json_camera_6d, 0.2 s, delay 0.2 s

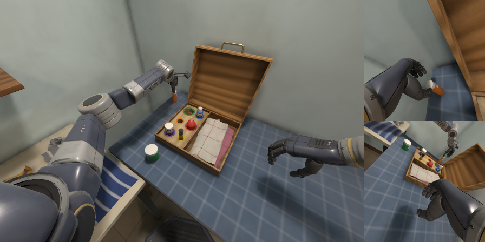R 302 136 383, 0 70 72, -69 -52 51, 41, tips 15 19 124, 21 75 125, 4 75 125, -13 75 122, -27 78 109. L -45 -204 792, 2 53 85, -11 84 -53, 46, tips 15 -17 124, 21 -78 126, 4 -77 125, -12 -78 122, -28 -80 110. Base. Head 11 46. Camera 533, 0 -69 -72
{"right": {"position": [0.302, 0.136, 0.383], "rotation": [-0.725, 0.493, -0.481, -0.689, -0.519, 0.506], "gripper": 0.041, "thumb": [0.015, 0.019, 0.124], "index": [0.021, 0.075, 0.125], "middle": [0.004, 0.075, 0.125], "ring": [-0.013, 0.075, 0.122], "little": [-0.027, 0.078, 0.109]}, "left": {"position": [-0.045, -0.204, 0.792], "rotation": [0.993, 0.084, -0.081, -0.114, 0.842, -0.527], "gripper": 0.046, "thumb": [0.015, -0.017, 0.124], "index": [0.021, -0.078, 0.126], "middle": [0.004, -0.077, 0.125], "ring": [-0.012, -0.078, 0.122], "little": [-0.028, -0.080, 0.110]}, "base": [0.000, 0.000, 0.000], "head": [0.199, 0.800]}

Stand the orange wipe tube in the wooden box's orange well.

{"right": {"position": [0.302, 0.136, 0.382], "rotation": [-0.725, 0.493, -0.481, -0.689, -0.519, 0.506], "gripper": 0.041, "thumb": [0.015, 0.019, 0.124], "index": [0.021, 0.075, 0.125], "middle": [0.004, 0.075, 0.125], "ring": [-0.013, 0.075, 0.122], "little": [-0.027, 0.078, 0.109]}, "left": {"position": [-0.045, -0.193, 0.803], "rotation": [0.993, 0.082, -0.083, -0.114, 0.822, -0.558], "gripper": 0.046, "thumb": [0.015, -0.016, 0.124], "index": [0.021, -0.077, 0.126], "middle": [0.004, -0.078, 0.125], "ring": [-0.012, -0.078, 0.122], "little": [-0.028, -0.080, 0.110]}, "base": [0.000, 0.000, 0.001], "head": [0.199, 0.800]}
